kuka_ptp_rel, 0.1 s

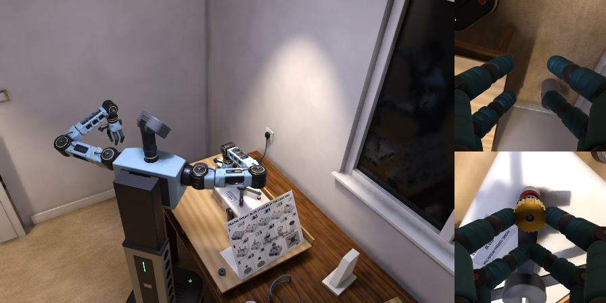R joints 93 77 -101 125 86 -83 56, 382 -291 230, 0 0 -100, 99 -14 0, 21, tips 18 -19 130, 19 19 131, -19 5 126, -19 -6 126. L joints 116 92 -89 125 -75 113 96, 331 372 400, 0 0 -100, 49 87 0, 28, tips 19 22 131, 19 -22 131, -19 -21 131, -19 21 131. Torso joints 760. Base. Camera -1129 -682 1607, 77 20 -60, 27 -96 3

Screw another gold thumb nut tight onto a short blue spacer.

R: PTP_REL {A1 0.22, A2 0.08, A3 -0.27, A4 0.47, A5 -0.15, A6 0.03, A7 6.66}
R: GRIP(6.2)
L: GRIP(27.9)
